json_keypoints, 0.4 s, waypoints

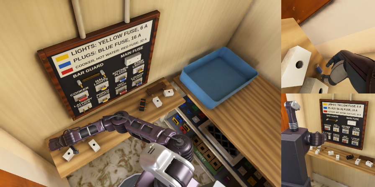R 597 134 843, 39 -17 -91, 38 92 -1, 15, tips 13 20 104, 13 58 106, 5 37 63, -9 34 56, -18 33 50. Base. Camera 95 136 1906, 31 -46 -83, -76 -65 8
{"arm": {"points": [550.7, 154.0, 951.3, 590.5, 117.7, 842.6, 603.9, 150.1, 842.4], "thumb": [12.9, 20.0, 104.0], "index": [13.1, 58.4, 105.6], "middle": [5.0, 36.9, 62.6], "ring": [-8.6, 33.8, 55.5], "little": [-18.2, 33.0, 49.9]}, "base": [0.0, 0.0, 0.000]}

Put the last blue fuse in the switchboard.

{"arm": {"points": [550.5, 160.2, 927.7, 589.9, 123.7, 818.9, 603.6, 155.9, 818.7], "index": [13.1, 58.7, 105.0], "middle": [5.0, 36.9, 62.9], "ring": [-8.9, 33.9, 55.1], "little": [-18.0, 32.7, 50.6]}}
